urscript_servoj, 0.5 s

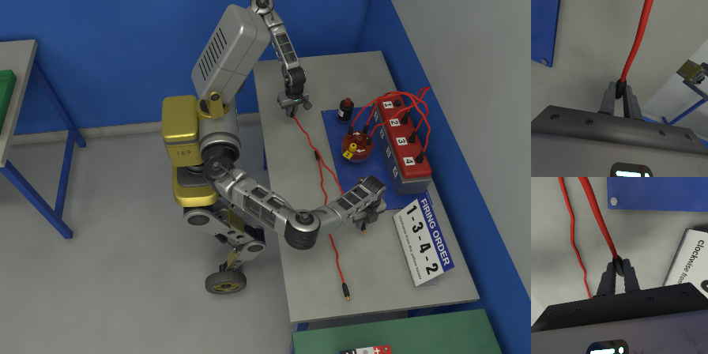R joints 102 51 -115 88 -86 76 -69, 494 -312 898, 2 -7 -100, 97 25 0, 15. L joints 114 50 -126 129 -87 72 -1, 330 204 901, -3 7 -100, -96 -27 1, 14. Torso joints 391. Base. Camera 106 -910 2168, 6 54 -84, 99 -12 -1
servoj([1.7800, 0.8842, -2.0041, 1.5398, -1.4944, 1.3324, -1.2028]) # right
rq_move(221) # right
servoj([1.9941, 0.8704, -2.1932, 2.2448, -1.5268, 1.2553, -0.0225]) # left
rq_move(221) # left
set_torso([0.391])
set_base([0.000, 0.000, 0.0000])

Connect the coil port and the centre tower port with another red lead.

servoj([1.7676, 0.9667, -1.8908, 1.5587, -1.2550, 1.3114, -1.0877]) # right
rq_move(254) # right
servoj([2.0255, 1.1870, -2.1249, 2.0780, -1.3644, 1.1907, -0.5607]) # left
rq_move(254) # left
set_base([0.000, 0.000, -0.0001])
